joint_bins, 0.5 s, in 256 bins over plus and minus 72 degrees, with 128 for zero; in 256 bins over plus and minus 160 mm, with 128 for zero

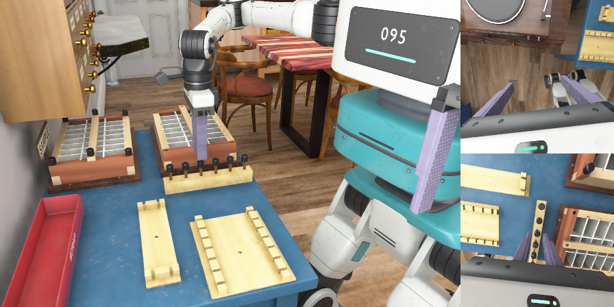R joints 89 78 -97 125 -95 84 61, 350 -333 844, 0 0 -100, -23 -97 0, 30. L joints 109 69 -80 124 112 -108 59, 330 290 1029, 0 0 -100, 0 -100 0, 128. Torso joints 317. Base. Camera 676 406 1263, -43 -77 -47, -87 49 0

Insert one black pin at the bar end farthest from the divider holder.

122 127 125 126 122 121 128 60 128 128 128 128 128 128 128 255 128 128 128 128
